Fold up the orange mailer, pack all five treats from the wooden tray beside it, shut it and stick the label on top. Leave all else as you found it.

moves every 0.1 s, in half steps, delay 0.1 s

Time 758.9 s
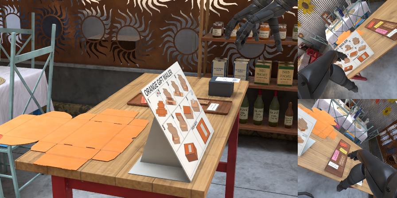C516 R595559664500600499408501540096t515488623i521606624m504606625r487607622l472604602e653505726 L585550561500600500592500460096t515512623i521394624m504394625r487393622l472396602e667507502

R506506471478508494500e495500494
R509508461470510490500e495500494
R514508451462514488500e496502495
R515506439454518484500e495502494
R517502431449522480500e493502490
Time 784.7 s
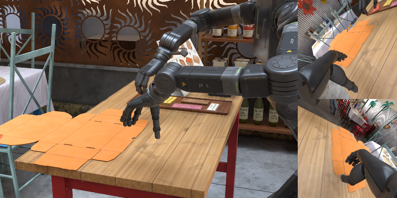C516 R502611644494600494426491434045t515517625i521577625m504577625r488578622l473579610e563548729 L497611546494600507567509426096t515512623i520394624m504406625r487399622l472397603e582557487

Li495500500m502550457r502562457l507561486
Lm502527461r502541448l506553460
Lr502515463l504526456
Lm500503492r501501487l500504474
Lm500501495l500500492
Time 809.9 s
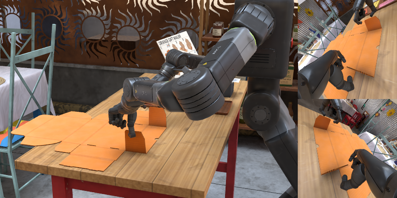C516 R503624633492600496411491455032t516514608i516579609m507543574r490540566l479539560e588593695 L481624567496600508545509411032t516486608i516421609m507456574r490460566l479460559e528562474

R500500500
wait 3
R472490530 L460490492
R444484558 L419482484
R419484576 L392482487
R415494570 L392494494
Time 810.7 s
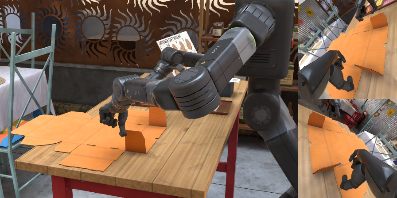C516 R494622642492600496411491455032t516514608i516579609m507543574r490540566l479539560e583589697 L469622565496600508545509411032t516486608i516421609m507456574r490460566l479460559e524562477

R407506563 L389506504
R404514558 L388514510
R401520555 L389520517e445524577
R400524553 L389524517
R402528549 L391528517
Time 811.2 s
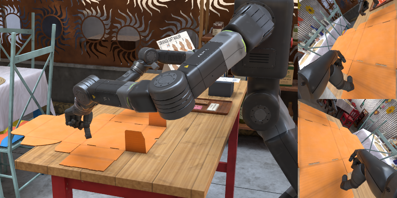C516 R470626656493600496411492455032t516514608i516579609m507543574r490540566l479539560e568584693 L441626567496600508545509411032t516486608i516421609m507456574r490460566l479460559e511568494

R410534546 L401532517
R426546534 L420544516
R446554522 L445554516
R473540510 L471540511
L491518504
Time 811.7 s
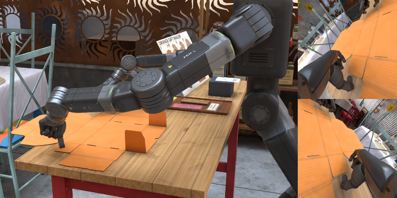C516 R453637664493600495411492455032t516514608i516579609m507543574r490540566l479539560e554581683 L423637571497600508545509411032t516486608i516421609m507456574r490460566l479460559e502572517

R503502500
hold
hold
hold
hold
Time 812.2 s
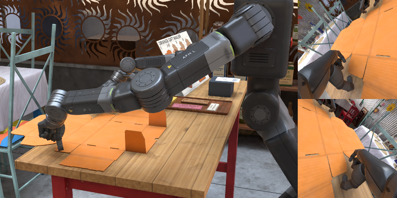C516 R453638664492600496411491455032t516514608i516579609m507543574r490540566l479539560e554581683 L422637571496600508545509411032t516486608i516421609m507456574r490460566l479460559e502572517

hold
hold
R503504500 L503506498
R503512500 L503514498
R503518498 L503518500
R502516496 L504516502
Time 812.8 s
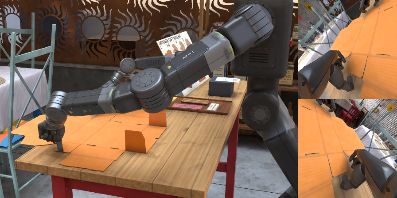C516 R453640664492600496411491455032t516514608i516579609m507543574r490540566l479539560e553582682 L422639571496600508545509411032t516486608i516421609m507456574r490460566l479460559e502573518

R501510492 L507510510
R497502485 L509502516
R496502478t499500500 L509500523
R495500476 L508498521
R495494479 L508492521t502499500
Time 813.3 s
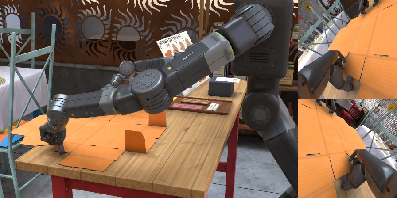C516 R452641661492600496411492455033t513513608i516579609m507543574r490540566l479539560e552582680 L423641573495600507545508411033t513487608i516421609m507456574r490460566l479460559e503574520

R495484484t504502500 L506484518t504498500
R497474485t507503499 L505474516502500499500t506497499
R497464482 L506462518t507496498
R498458477t509504498 L509456523t508496498
R496454474t510505498e493486507 L513454528t509495497
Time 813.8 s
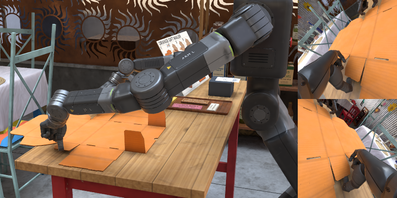C516 R451637660493600497411492454035t510512609i516579609m507543574r490540566l479539560e552581681 L423636574496600507545508411035t511488609i516421609m507456574r490460566l479460559e502572517

R493454466t511505497 L513456535t510495497e493484490
R491458460t512505497 L515460541t511495498e492484496
R489468454t511505498 L516468545
R490478455t510503499 L516478543t509497499
R501492492 L505492506t508498500
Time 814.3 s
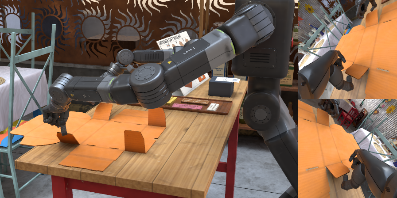C516 R449625654492600496412491454029t517517607i516579609m507543574r490540566l479539560e549577681 L425625581495600507545508411030t516483607i516421609m507456574r490460566l479460559e501568515

R515502534 L491502464t506500500
R525502566t504498501 L482502434t504502501
R526494570t497497502 L482492431t497502501
R522494548t494497502 L489492451t494503501
Rt494498501 Lt494502501
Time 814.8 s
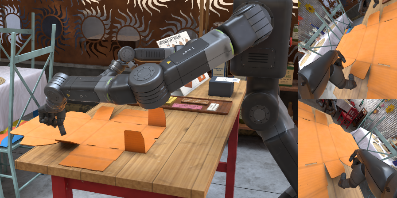C516 R453625664492600496411491455031t521516608i516579609m507543574r490540566l479539560e555578688 L422625570496600508545509411030t521484607i516421609m507456574r490460566l479460559e502568511

Rt496499500
R498498501
hold
L503496500
hold
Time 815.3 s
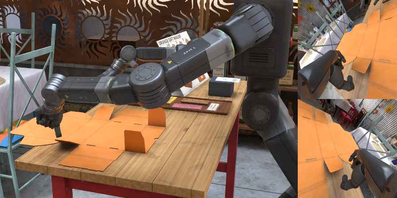C516 R453625665492600496411491455032t516515608i516579609m507543574r490540566l479539560e555578688 L422625570496600508545509411032t516485608i516421609m507456574r490460566l479460559e502568511

hold
R506496501 L504496499
hold
hold
L503496500
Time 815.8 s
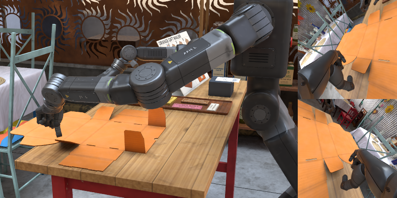C516 R454625665492600496411491455032t516515608i516579609m507543574r490540566l479539560e555578688 L422624569496600508545509411032t516485608i516421609m507456574r490460566l479460559e502568511

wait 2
R499524498 L501526502
R496550495 L502554506
R496562488 L505566514
R493552480 L505552521
R490528470 L510528530
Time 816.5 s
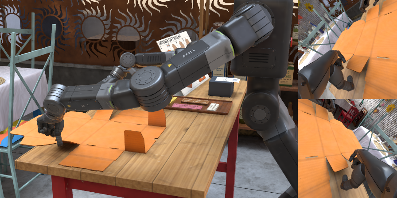C516 R452635663493600496411491455032t516514608i516579609m507543574r490540566l479539560e553580683 L422635571496600508545509411032t516485608i516421609m507456574r490460566l479460559e502572517

R490506463 L515506538
R491482460 L515480541e497494500
R490468463 L515466538e493486493
R489460461 L514458539t499500500
R489462458 L516460543
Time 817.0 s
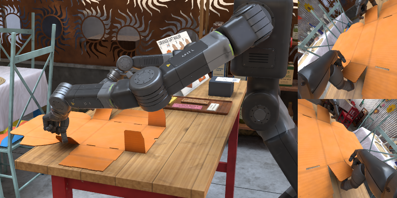C516 R449632654492600496411491455032t515514608i516579609m507543574r490540566l479539560e550580679 L425632581496600507545508411032t516485608i516421609m507456574r490460566l479460559e501571517

R488468457 L517466547
R488474452 L518472549
R485484449500504500500 L519482553500496500500
R485494449500508500500 L517494554500490500500t501500500
R484506450500518500500 L516506553500482500500
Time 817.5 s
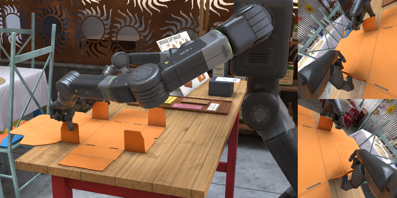C516 R445627642492600496410491457033t515514608i516579609m507544574r490540566l479539560e546578674 L429627593496600507548508413032t515486608i516421609m507456574r490460566l479460559e500570519

R484518455500526500500t501501500 L514518549500474500500
R485532459500532500500 L512532543500470500500
R488542469500532503500t502501500 L509540536501470502500
R491544477501526502500 L507544527501476502500
R495542486501518502500 L506540518500482500500
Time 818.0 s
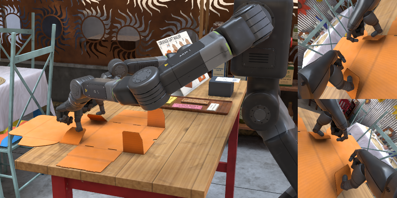C516 R441635633491600498403491479032t516515608i516579609m507544574r490540566l479539560e543581663 L431635602494600507566509425032t516486608i516421609m507456574r490460566l479460559e502574525

R499526491 L504526509
R502512499
Lt501501501
R502496503 L503496500
R505480506500496500500 L502480496501502502500
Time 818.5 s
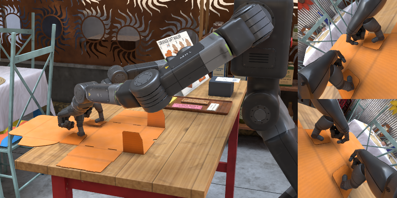C516 R441639632491600499402491482032t516515608i516579609m507543574r490540566l479539560e543582660 L431638603494600506569508428032t516485608i516421609m507456574r490460566l479460559e502576527

R508462514500492500500t499500500e501488529 L499462488501508502500
R511450522500486500500e503486542 L496452481501514502500
R514454527500482500500e505486544 L496454474498518501500
R516462533498480501500 L495462466500520500500t499500500
R517468537498480501500 L492466461500520500500
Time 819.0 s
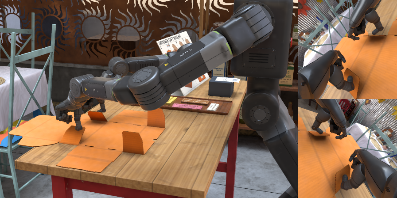C516 R443629637491600498405491471032t516515608i516579609m507543574r490540566l479539560e544579670 L430629598494600507560509421033t516486609i516421609m507456574r490460566l479460559e501571521

R519474543499480498500 L491474454500520500500
R521478549499480498500 L491478450500520500500
R522480554500482500500 L487480445500518500500e498482480
R522482551500484500500 L488482449500516500500
R515486534 L493486466500510500500
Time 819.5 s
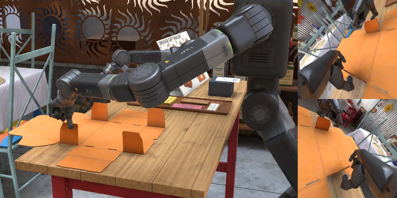C516 R447625648492600496411491456032t516515608i516579609m507543574r490540566l479539560e548577680 L427624586495600508547509412033t516486609i516421609m507456574r490460566l479460559e500568515

hold
hold
hold
hold
hold
hold
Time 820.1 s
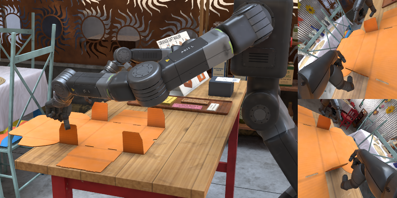C516 R448624650492600496411491455032t516515608i516579609m507543574r490540566l479539560e549577681 L426624584496600508545509411033t516486609i516421609m507456574r490460566l479460559e500567514

hold
L501498502
hold
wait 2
R525492517 L507492465
R548488532 L513488429
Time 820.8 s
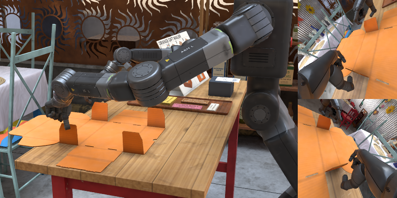C516 R449624651492600496411491455032t516515608i516579609m507543574r490540566l479539560e550577682 L426624583496600508545509411033t516486609i516421609m507456574r490460566l479460559e501567513

R563490543 L518488405
R569496541 L523494409500502500500
R572508544 L525506412
R574516547 L528518413
R576524551 L534524414499500498500
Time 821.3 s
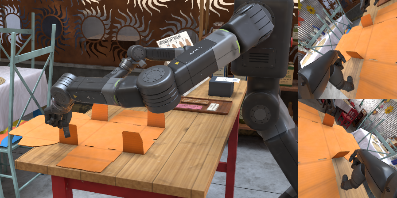C516 R466624662492600496411491455032t516515608i516579609m507543574r490540566l479539560e566581695 L431624560496600508545509411033t516486609i516421609m507456574r490460566l479460559e509567496

R576524551 L535522415
R577526548 L534524418e537492449
R571530543 L532528425
R558542529 L529542444
R539548516 L522548466
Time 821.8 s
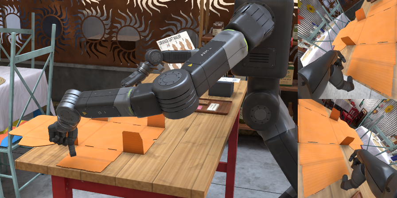C516 R483632672492600496411491455032t516515608i516579609m507543574r490540566l479539560e583583703 L439632541496600508545509411033t516486609i516421609m507456574r490460566l479460559e518567485

R521534505 L514534485
R510514503 L506512495
R501500502
hold
hold
hold
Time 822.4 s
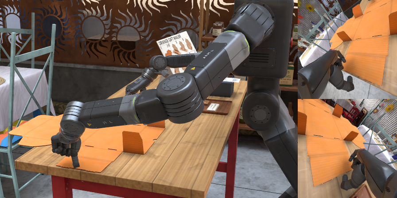C516 R485637673492600496411491455032t516515608i516579609m507543574r490540566l479539560e585584703 L441636539496600508545509411033t516486609i516421609m507456574r490460566l479460559e519568485

R503508500 L502506503
R504516502 L502516503
R504522502 L504522502
R503520500 L504520502
R500514493 L505512511
R497504485 L509504519
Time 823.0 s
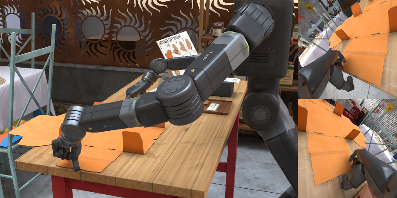C516 R486641673492600496411491455032t516515608i516579609m507543574r490540566l479539560e585585701 L441641540496600508545509411033t516486609i516421609m507456574r490460566l479460559e519571486

R495498479 L509498523
R494498478 L509498523
R495492479t502500500 L508492521t502499499
R495484484 L506484518t505497499
R497474485t507503499 L505474516t507496498
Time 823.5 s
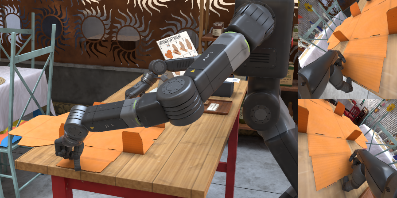C516 R485641670492600497411492455035t510512609i516579609m507543574r490540566l479539560e584586701 L442640543496600507544508411035t510489609i516421609m507456574r490460566l479460559e519570486

R497464485 L506466518t509495498
R498458480t510505498 L509460523
R495456476t510505497 L512458526t510494497
R492456469t511506497 L514458532t511494497
R490460463t512506497 L515462538t512494497e493480493
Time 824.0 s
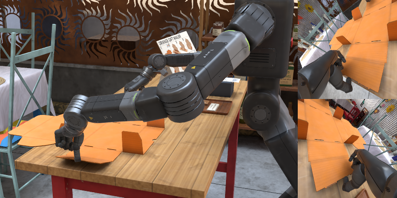C516 R484632669492600497411492455034t511512609i516579609m507543574r490540566l479539560e583583702 L443631544495600507544508411033t511487608i516421609m507456574r490460566l479460559e519566483

R490466455e479498495 L516468545
R488476452t510504498 L516478550t510497499
R486486451t508502499 L518486549t507500499
R488490457t506500500 L515490541t505502500
R502488496t504498501 L502488503t503503501
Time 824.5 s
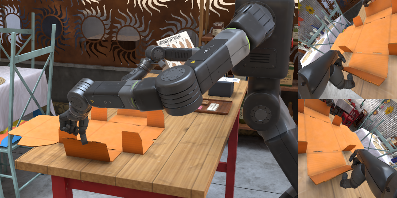C516 R481623660492600496411491455027t520519606i516579609m507543574r490540566l479539560e577583700 L445623554496600507544508411027t520481606i516421609m507456574r490460566l479460559e517563483

R513486542500504500500t502497501 L485486462t501504502
R504488574498506501500t498497502 L462488441501494502500t498503502
R488496578498508501500t494497502 L446496446501490502500t494502501
R466508582500512500500t494498501 L427508457500488500500t494501501
R458516578501514502500t496499500 L420514464500488500500
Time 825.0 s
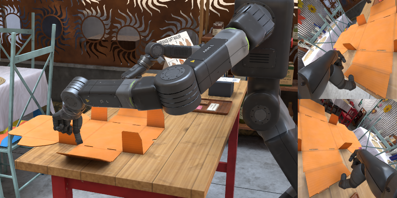C516 R480622671492600496409491458032t519515608i516579609m507543574r490540566l479539560e579580704 L437622545496600508548509413032t518485608i516421609m507456574r490460566l479460559e515563485

R468512551t498500500 L443510480
R488504521 L477504492498496501500
R501496504 L500496500
R506496501
hold
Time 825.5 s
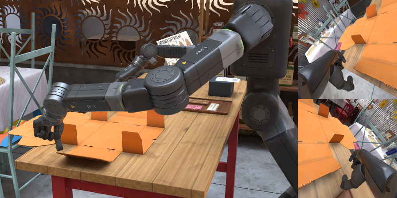C516 R474624680491600497407491463032t516515608i516579609m507543574r490540566l479539560e577579703 L428624541496600507552509415032t516486608i516421609m507456574r490460566l479460559e512565490

R500518500 L500518503
R497552500 L495552504
R497578500 L496576505
R498582497500502500500 L499580506
R498562487 L505560514
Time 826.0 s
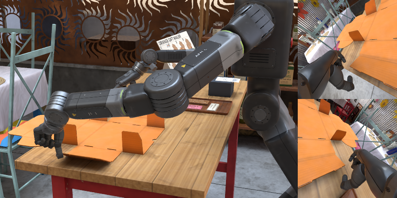C516 R473635680492600497407491463032t516515608i516579609m507543574r490540566l479539560e576584699 L427635542496600507552508415032t516486608i516421609m507456574r490460566l479460559e511571496

R493532470 L511532529
R490500463 L514500537e498498501
R490478465 L514478537
R493460473 L511458529
R495446476 L512446526
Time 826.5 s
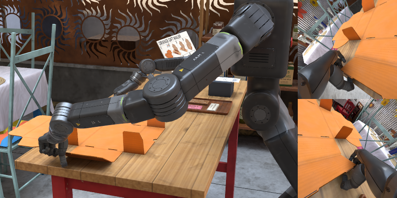C516 R471638673491600497407491464032t516515608i516579609m507543574r490540566l479539560e574585696 L429638548495600507552509415032t516486608i516421609m507457573r490460566l479460559e511571496

R493434473m499500500 L510434527
R491428467 L513428535
R488430457 L516430545
R485434449 L519434553
R483442443m500501500 L521442556
